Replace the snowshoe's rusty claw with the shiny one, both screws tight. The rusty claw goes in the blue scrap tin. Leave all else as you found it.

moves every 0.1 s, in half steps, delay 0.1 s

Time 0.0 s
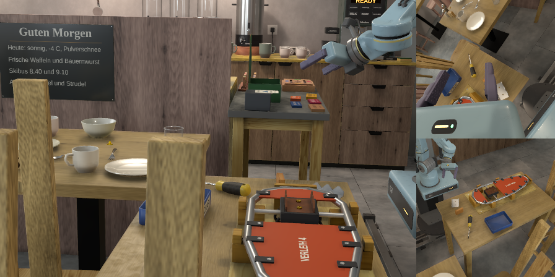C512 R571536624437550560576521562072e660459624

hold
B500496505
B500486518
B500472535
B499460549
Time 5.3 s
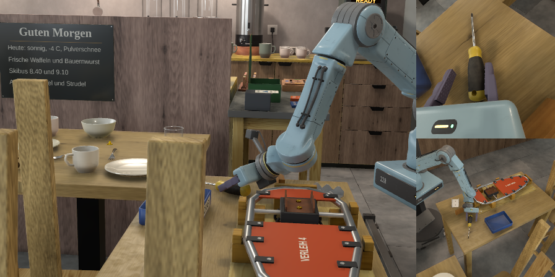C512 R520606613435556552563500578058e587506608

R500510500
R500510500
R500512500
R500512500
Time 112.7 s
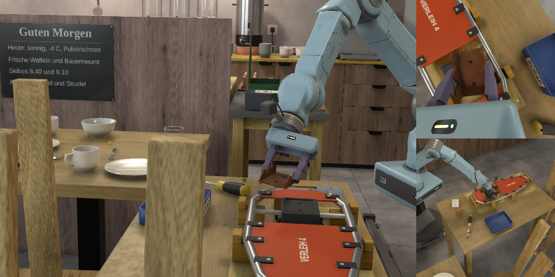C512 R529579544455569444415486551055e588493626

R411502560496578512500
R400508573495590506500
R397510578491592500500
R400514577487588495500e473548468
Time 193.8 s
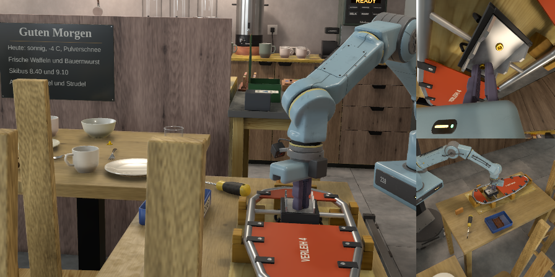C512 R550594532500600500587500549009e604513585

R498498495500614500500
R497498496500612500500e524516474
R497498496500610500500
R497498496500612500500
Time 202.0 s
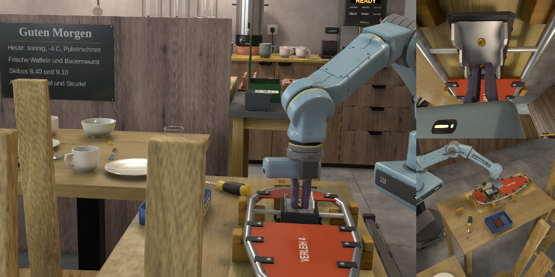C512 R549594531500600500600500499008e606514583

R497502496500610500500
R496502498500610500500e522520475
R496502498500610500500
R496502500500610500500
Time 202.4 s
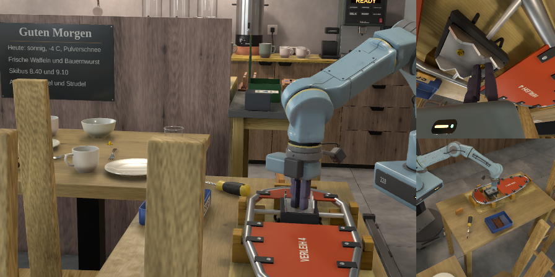C512 R549594531500600500557500418008e611518577

R496502500500610500500
R495502502500610500500
R495502502500612500500
R496502503500610500500e517526480
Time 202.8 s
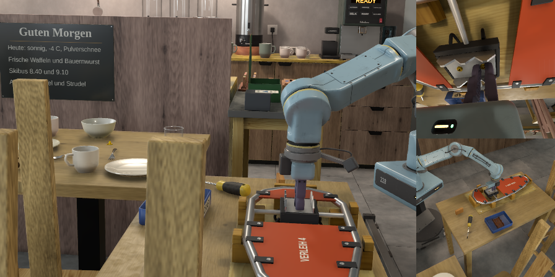C512 R548594531500600500487500401008e613521574

R495502504500612500500
R498502504499612502500
R497502505497614501500
R500502504498614499500
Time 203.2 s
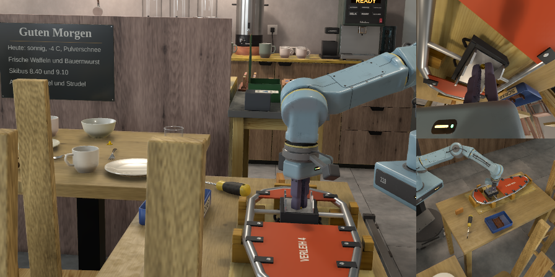C512 R547594531500600501412500452008e617527569

R500502504498610499500e514530482
R500502504500612500500
R502502505500612500500
R503502504500612500500
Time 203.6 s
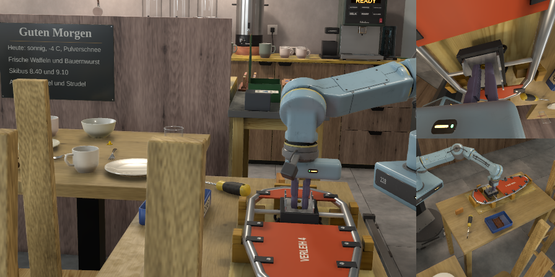C512 R547594532500600501406500534008e620533566

R503502504499606502500
R502500501499568502500
R500500500500524500500
hold
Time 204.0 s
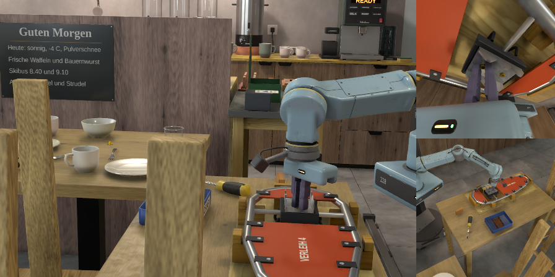C512 R548594533500600500442500581008e622537564

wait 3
R500502500
hold
hold
R499502502500500500510
R497502501500492500506
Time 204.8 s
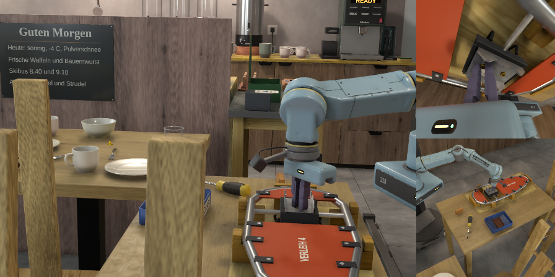C512 R548594533500600500444500583008e622537564

R496504500500454500500e496498503
R494502499500412500500
R495502497500394500500
R496502495502390501500
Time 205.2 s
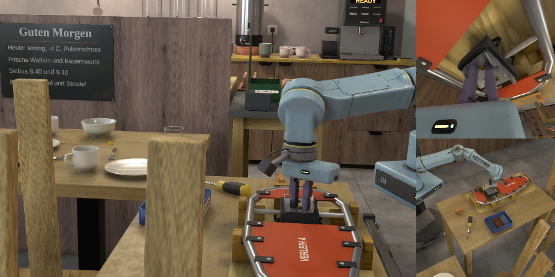C512 R547594533500600500414500550015e620535565

R498502495502388501500
R498502495502388501500
R500502496502388501500e486480513
R503502495500390500500
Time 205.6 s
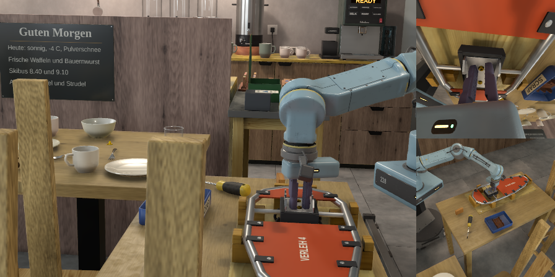C512 R546594531500600500405500469014e617529569

R503502495500388500500
R502502496502388501500
R504502497502390501500e489482512
R505502498502390501500
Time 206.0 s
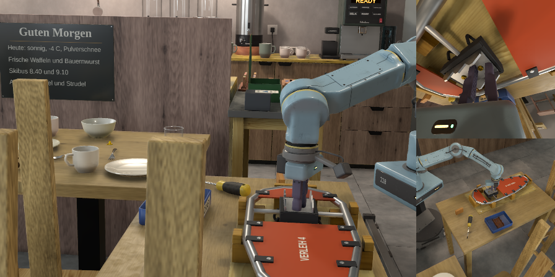C512 R548594530500600500471500404015e614523573

R505502498502390501500
R504502500500386500500
R506502501500390500500
R508502502502390501500e489480517
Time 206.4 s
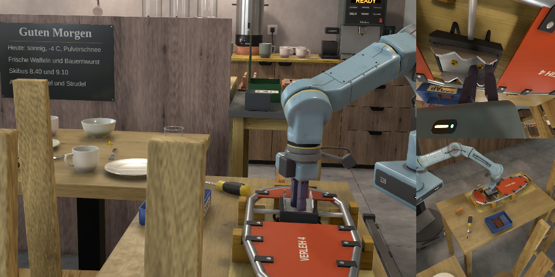C512 R549594530500600500543500410014e611519576

R507502504502390501500e490482515
R505502507500390500500e486480520
R503502508500390500500e482482522
R501502507502390501500
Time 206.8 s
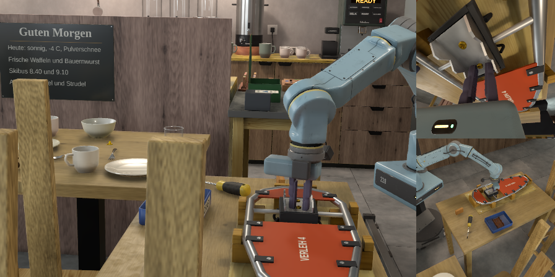C512 R550594531500600500596500472015e608515580

R501502507502390501500
R498502508501390498500
R496504507501390498500
R495504506500390500500
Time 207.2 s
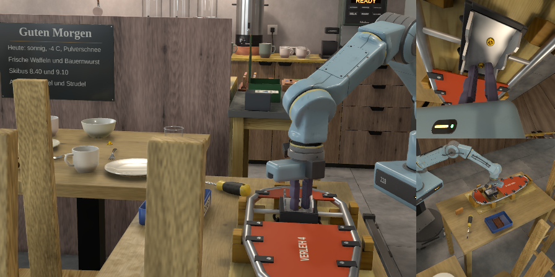C512 R550594532500600501585499553015e603512586

R495504506500388500500e479498519
R490504506502388501500
R490504502502390501500
R491504500500398500500
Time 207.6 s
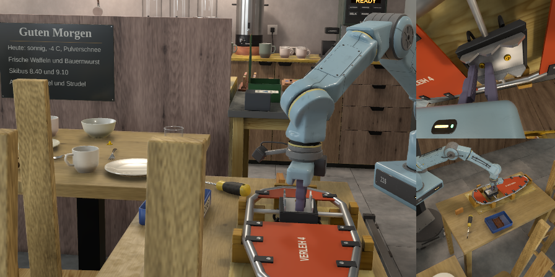C512 R549594533500600501517499599015e599512590

R495504497500422500500
R497504496500452500500
R500504496500476500500
hold
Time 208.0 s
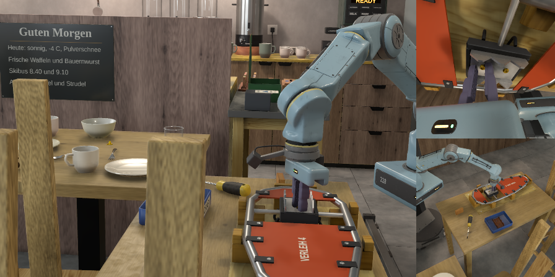C512 R548594533500600500466500594015e594513593

hold
hold
R501504498501500498493
R502504496501504498493
R502504496500516500487
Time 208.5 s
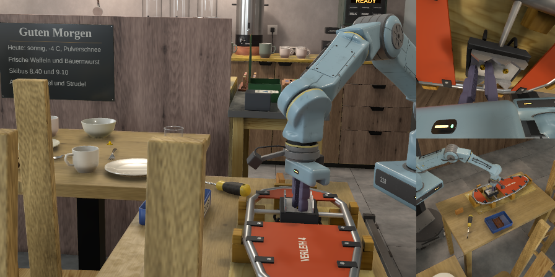C512 R548594533500600500465500594013e594513593

R503504499500534500500
R503504499500566500500
R504504497500596500500
R504504497500612500500e529500474
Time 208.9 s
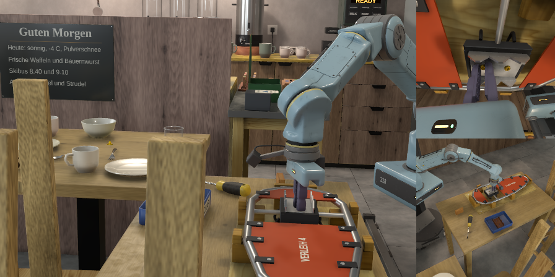C512 R548594533500600500491500600009e596513592

R504504497499614502500
R503504495499616502500
R503502495499618502500
R501502494500616500500
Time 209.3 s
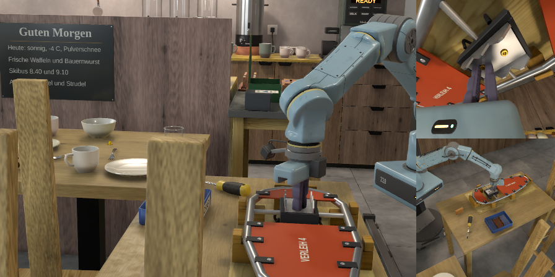C512 R549594532500600500574500567009e602513586

R500502496500616500500
R498502495499616502500
R498502495499616502500
R496502494500616500500e522518475
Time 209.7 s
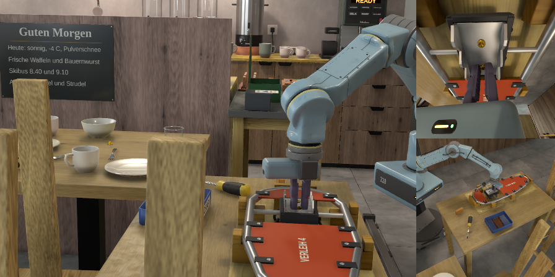C512 R549594531500600500600500499009e605514583

R496502495498618499500
R495502497498616499500
R495502497500616500500e520524474
R494502499500614500500
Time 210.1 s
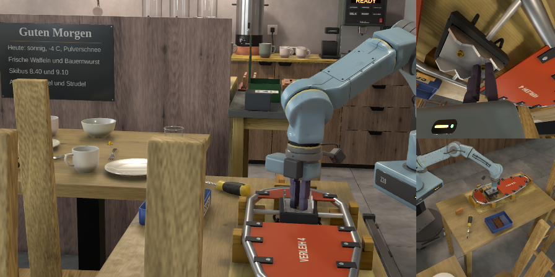C512 R548594531501600500557500418009e610519577

R494502499499612502500
R495502502500614500500
R495502502498614499500
R497502501498616499500e517528480
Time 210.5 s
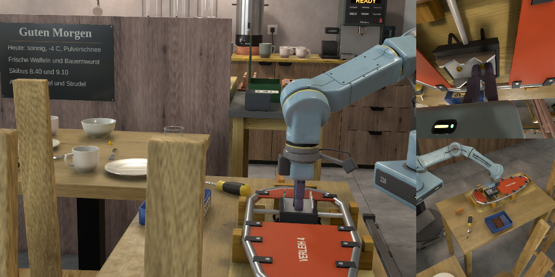C512 R547594531500600501487501401009e613522574

R497502501500614500500
R499502502500614500500
R498502504497616501500
R499502502497614501500
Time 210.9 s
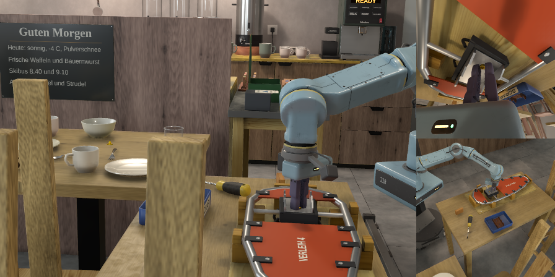C512 R547594532500600501417501444009e616527570

R502502501498614499500e516530481
R502502501500612500500
R502502501499612502500
R504502502499614502500
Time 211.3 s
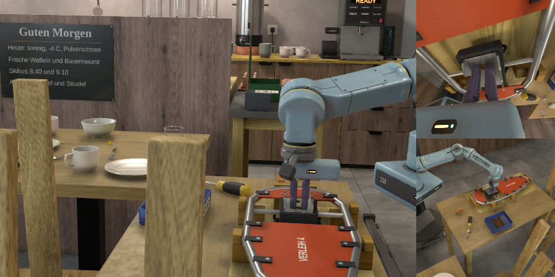C512 R547594532501600501403500525009e619532567

R504502502499608502500
R503502499499568502500
hold
R499502497500506500500
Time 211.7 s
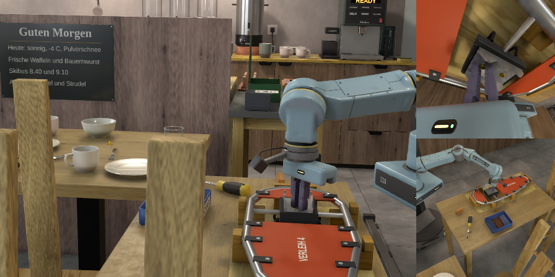C512 R547594533500600501442500581009e621537564

hold
hold
R500500500500500500500
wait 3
R500500500500500500510
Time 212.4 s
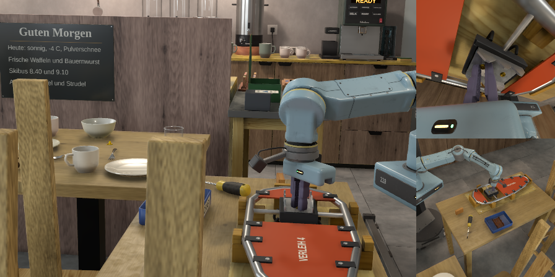C512 R547594533500600501444500583009e621537564

R498502499500500500506
hold
hold
R501502498499500502500
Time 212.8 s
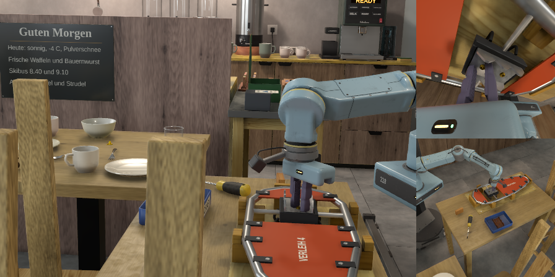C512 R547594533501600501444500583015e621537565

R500502500
hold
R500494500
R500486500
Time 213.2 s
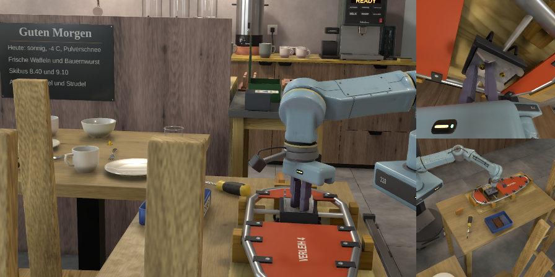C512 R547594533500600500444500583015e622537564

R500474500
R499468502
R499472502
R500482500
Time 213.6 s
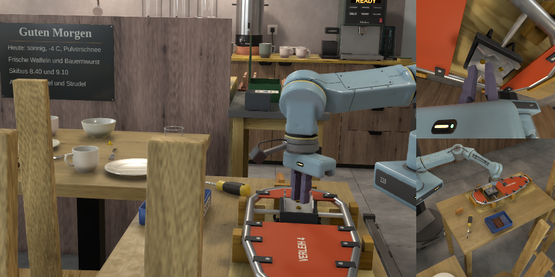C512 R547589533500600500444500583015e621534565

hold
R500496500
hold
R500500500
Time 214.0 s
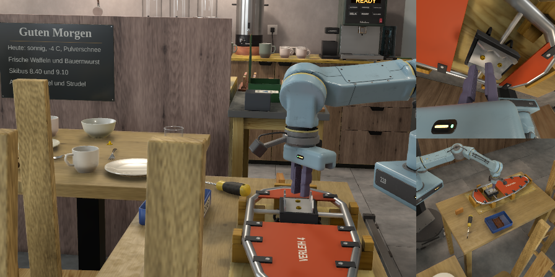C512 R547587533500600500444500583015e621533566

R500500500500500500540
R498494508501500498540
R496486521504496497540
R492472547514480487531
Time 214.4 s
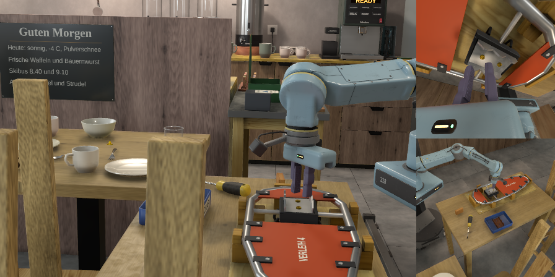C512 R547586534500600501443500582034e621531566

R490462573528462472500
R488468577529454465500e427490541
R491482567524454463500e428504540
R494494560521454459500
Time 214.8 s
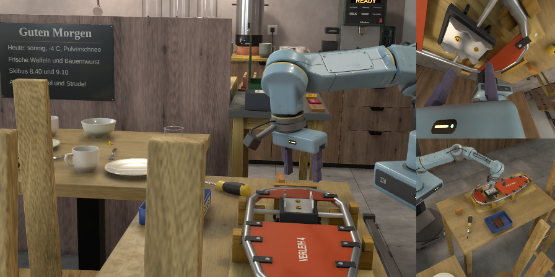C512 R545580547514597518425499567058e611528572

R494496551516458463500
R496498538511466470500
R497500528506472474500
R495502527506474474500
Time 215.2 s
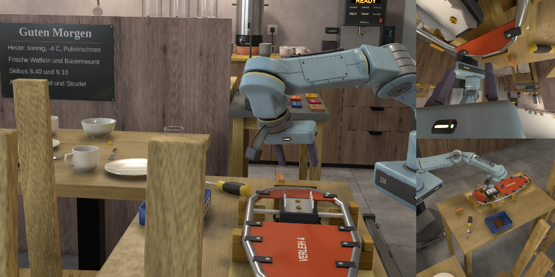C512 R544578558531588536410514541058e598530580

R498502526506474474500
R498500526506474476500
R498500521504480479500e472508524
R499500515501486485500e473498527
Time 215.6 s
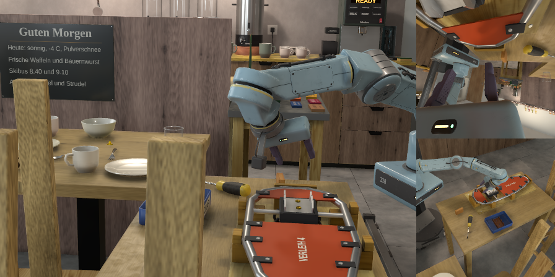C512 R543578563538580546408531524058e591534585

R498502513501488489500e479494528
R502500510501490494500e479490523
Re487492516
hold
